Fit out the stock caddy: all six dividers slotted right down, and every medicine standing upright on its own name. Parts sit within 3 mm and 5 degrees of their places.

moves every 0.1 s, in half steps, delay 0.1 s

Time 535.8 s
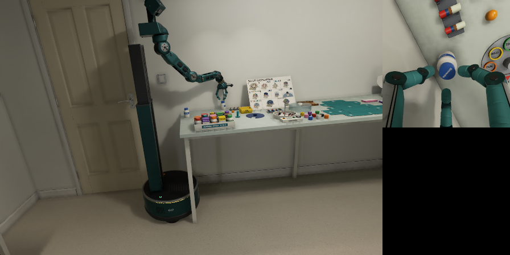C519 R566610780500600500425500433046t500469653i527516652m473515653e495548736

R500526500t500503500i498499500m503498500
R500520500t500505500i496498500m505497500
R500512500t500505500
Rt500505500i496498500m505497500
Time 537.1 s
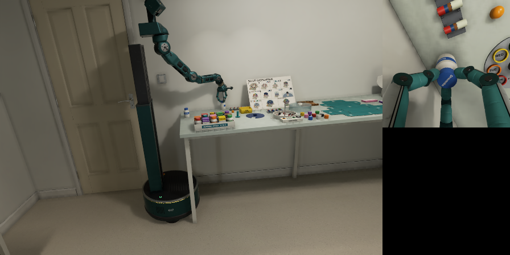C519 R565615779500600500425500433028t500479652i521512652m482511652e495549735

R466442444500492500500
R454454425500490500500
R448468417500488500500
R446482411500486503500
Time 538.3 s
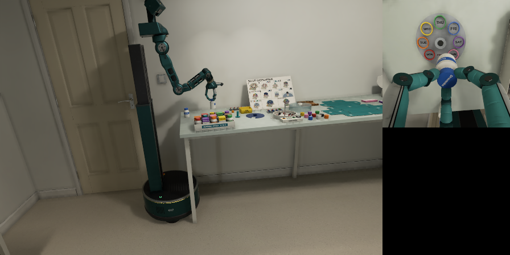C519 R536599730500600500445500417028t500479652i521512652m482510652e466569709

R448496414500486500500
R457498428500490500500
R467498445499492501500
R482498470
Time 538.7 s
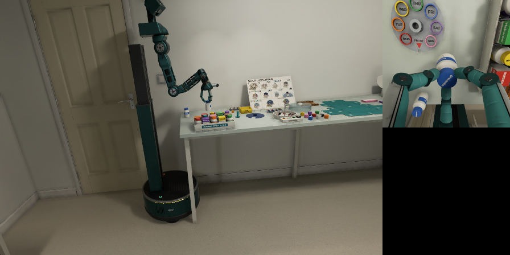C519 R525598712501600501453501412028t500479652i521512652m482510652e458570705

R496500490
hold
hold
B499500501
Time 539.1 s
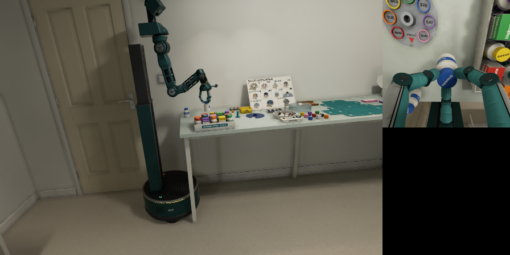C519 R523598708500600500455500411028t500479652i521512652m482510652e457570704

B491500508
B477500519
B466499529
R487494501 B466499530
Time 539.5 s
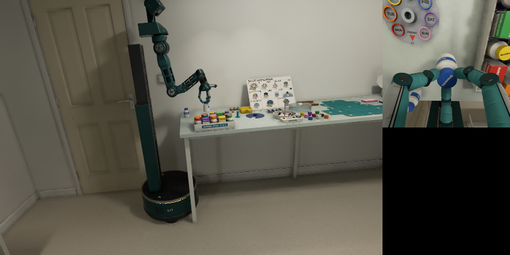C519 R520599709499600500456500410028t500479652i521512652m482510652e453570704

B477499521
hold
R516506499
hold
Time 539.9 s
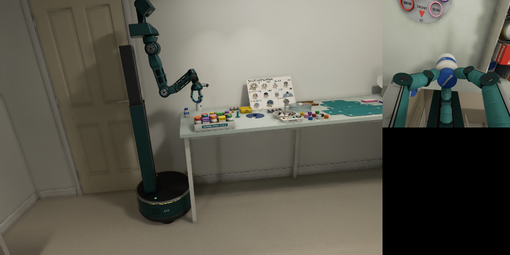C519 R505597714501600500462500407028t500479652i521512652m482510652e442570705

hold
hold
hold
hold
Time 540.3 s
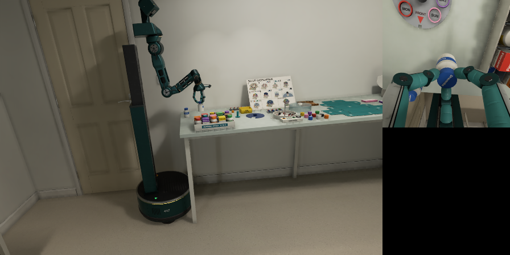C519 R509599714500600500462500408028t500479652i521512652m482510652e443570705

hold
hold
hold
R496478490500504500500
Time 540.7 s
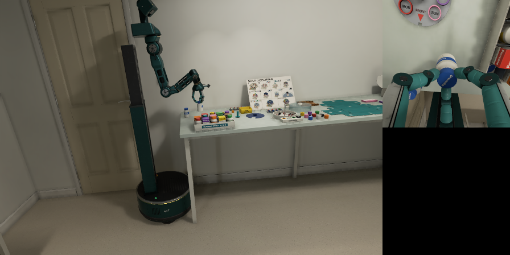C519 R508598714500600500462500408028t500479652i521512652m482510652e443570705

R489458477500508500500
R487460449500518500500
R486474422500530500500
R485490406500536500500
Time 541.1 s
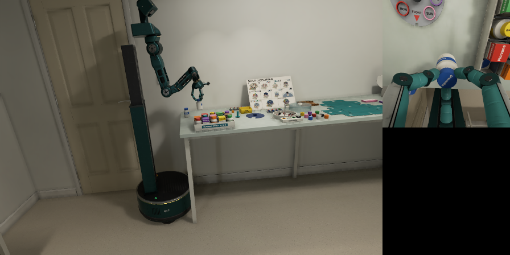C519 R507592709500600500456500410028t500479652i521512652m482510652e445570704

R483502401500536500500t500512495m516492492
R480508398499538501500
R480510403499536501500
R485510418497532500500
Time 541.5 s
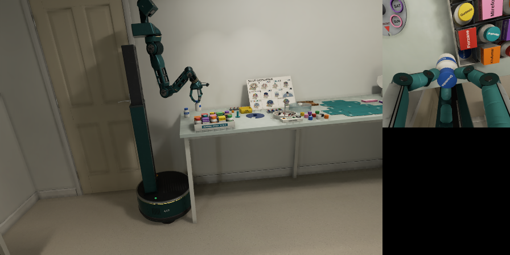C519 R504592687500600501433501426028t500479652i521512652m482511652e443570700

R489508436497524500500
R494504464499512501500
hold
hold
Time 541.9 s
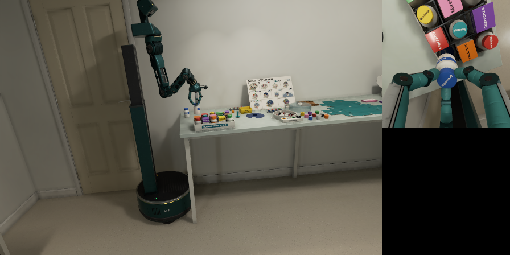C519 R501593673500600501421500439028t500479652i521512652m482511652e443570697

hold
hold
R500516500
R501534501500502500500
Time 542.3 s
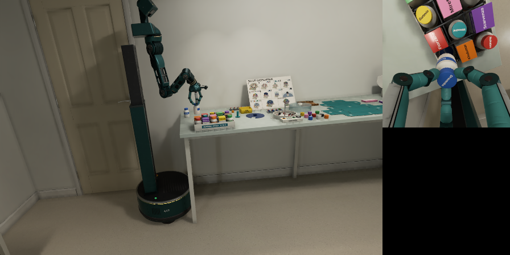C519 R501593674500600500421500439028t500479652i521512652m482511652e443570697

R501542501
R500542503
R500542503
R501544501
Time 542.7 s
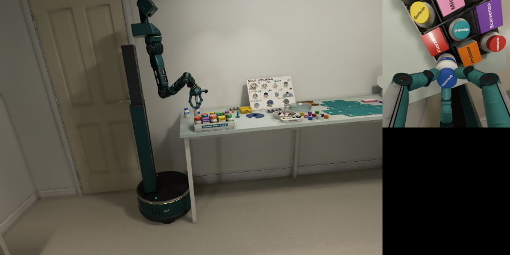C519 R501601674500600500420500440028t500479652i521512652m482511652e440571699

R500546500
R499544499
R499534499
R500524500t500509496i487492494m512494494
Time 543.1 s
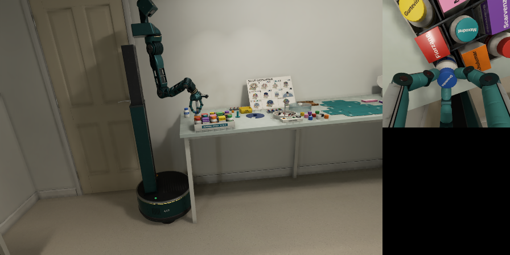C519 R502611674500600500420500440028t500479652i521512652m482511652e437571701

R500514500t500503499i496497498m504498498
Rt500499500i501500500m499500500
R500500500t500499500i501501500
Rt500498500i501501500m499501500
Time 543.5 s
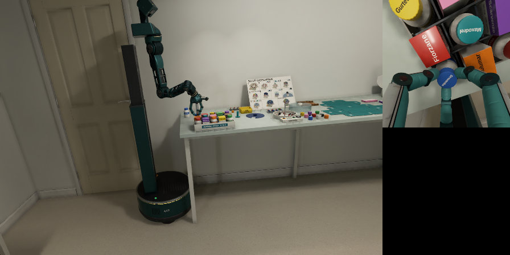C519 R501615674500600500420500440031t500477652i522513652m480511652e436571702

Rt500498500i502501500m498501500
Rt500498500m498501500
hold
R500486503t500498500i499500500m498501500
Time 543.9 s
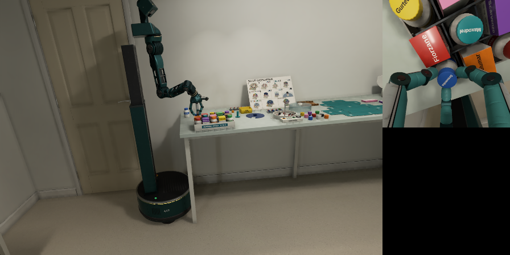C519 R502615674500600500420500440035t500475652i524514652m479512653e436571702

R500462503m498501500
R497444511500496500500
R491440525500490500500
R482456548500484500500t500496500i504502500m496502500
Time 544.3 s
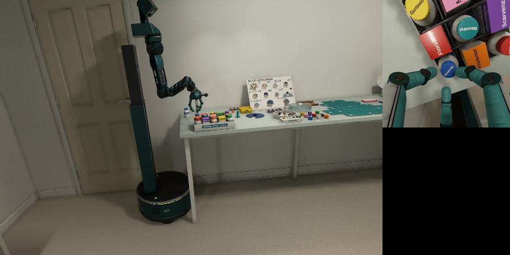C519 R501606676500600500422500438037t500473652i523513652m477513653e437571701

R474484571500476500500
R468504591500470500500
R465512600501466501500
R465514602501464501500t500499500
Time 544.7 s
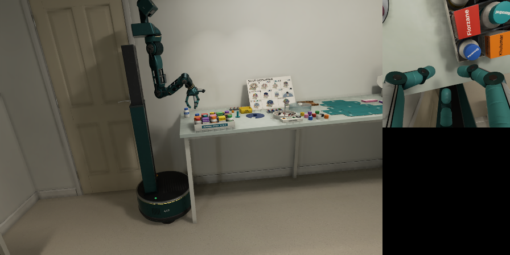C519 R495603692500600499435500424045t500469652i527515652m473515653e431571706

R465514602501464499500
R465514602501466499500
R463514601503466500500
R465516602501464501500
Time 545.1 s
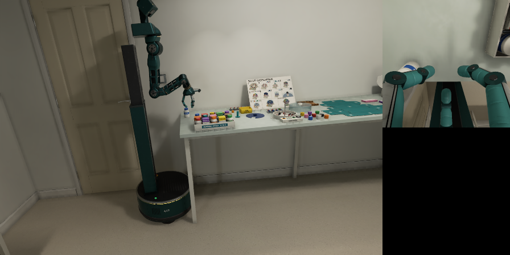C519 R487606714500600499457499410046t500469652i527516652m473516653e419571709

R465516602501464501500
R468514594503468500500
R474510577503474500500
R485506551503484500500
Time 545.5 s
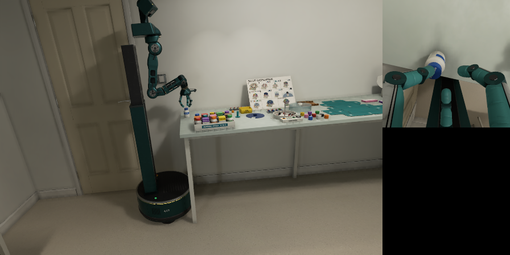C519 R479609734500600499481499402046t500469652i527516652m473516653e414570703

R494504522503494500500
R500502506
hold
hold
